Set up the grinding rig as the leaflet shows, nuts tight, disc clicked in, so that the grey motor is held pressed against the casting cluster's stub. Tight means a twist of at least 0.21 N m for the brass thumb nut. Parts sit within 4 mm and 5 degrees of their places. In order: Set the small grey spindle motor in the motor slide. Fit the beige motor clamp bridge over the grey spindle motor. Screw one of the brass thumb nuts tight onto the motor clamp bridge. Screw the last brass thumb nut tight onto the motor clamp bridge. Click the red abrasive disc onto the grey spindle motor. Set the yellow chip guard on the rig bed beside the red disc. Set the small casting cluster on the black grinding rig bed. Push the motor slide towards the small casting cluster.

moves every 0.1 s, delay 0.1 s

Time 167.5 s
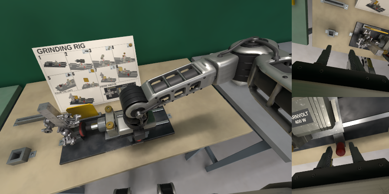C550 R494611292500600500596500527048e562540311 L394557286500600500596500527050e371529223 E495550

R500487500
R502475501e504481502
R509465505e513476501
R518460511
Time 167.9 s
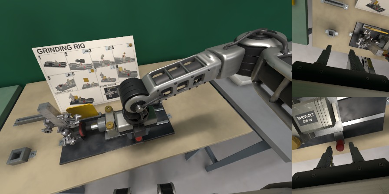C550 R494605292500600500596500527048e562536312 L394557286500600500596500527050e371529223 E495550

R532465521
R544473529
R551477533
R552478533
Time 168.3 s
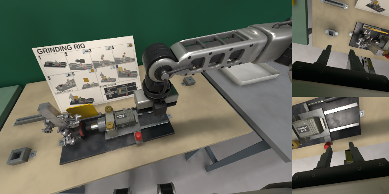C550 R510589302500600500596500527048e579527309 L394557286500600500596500527050e371529223 E495550

R550479532
R546481530
R536485524
R524491516
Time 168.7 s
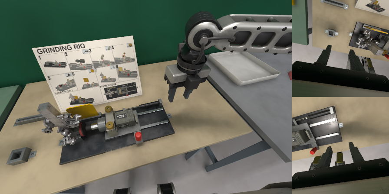C550 R531580316500600500596501527048e600524298 L394557286500600500596500527050e371529223 E495550

R512495508
hold
hold
hold
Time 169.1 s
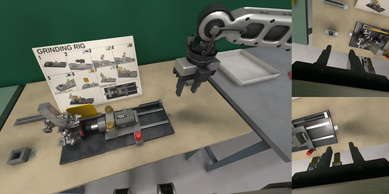C550 R536578319500600500596500527048e604523295 L394557286500600500596500527050e371529223 E495550

hold
hold
hold
hold
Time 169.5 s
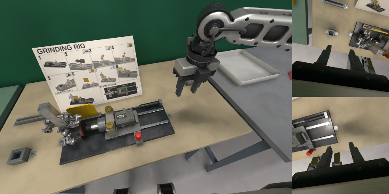C550 R536578319500600500596500527048e604523295 L394557286500600500596500527050e371529223 E495550

hold
hold
hold
hold
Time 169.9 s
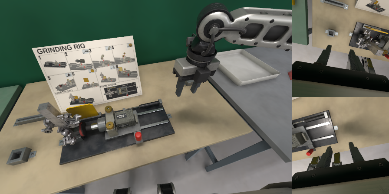C550 R536578319500600500596500527048e604523295 L394557286500600500596500527050e371529223 E495550

done
